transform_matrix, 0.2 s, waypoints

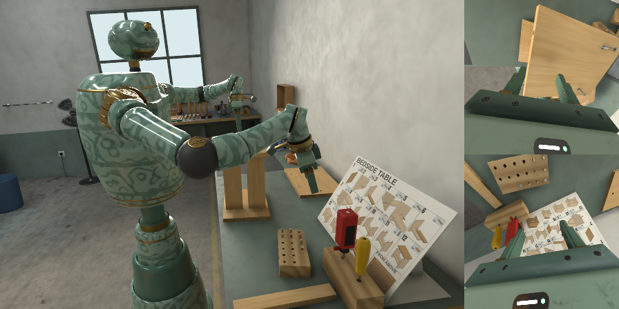R 565 -301 1096, 30 10 -95, 14 98 15, 70. L 407 186 1162, 1 -29 -96, -8 -95 29, 60. Base. Camera 284 -994 1443, 7 94 -32, 99 -9 -7
right matrix: -0.941 0.144 0.305 0.565 0.182 0.978 0.099 -0.301 -0.284 0.149 -0.947 1.096; gripper: 0.070
left matrix: 0.996 -0.084 0.012 0.407 -0.077 -0.954 -0.291 0.186 0.036 0.289 -0.957 1.162; gripper: 0.060
base: 0.000 0.000 0.000

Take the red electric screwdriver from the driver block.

right matrix: -0.909 0.057 0.413 0.576 0.082 0.996 0.043 -0.357 -0.409 0.073 -0.910 1.082
left matrix: 0.996 -0.084 0.013 0.408 -0.077 -0.954 -0.290 0.186 0.036 0.288 -0.957 1.161
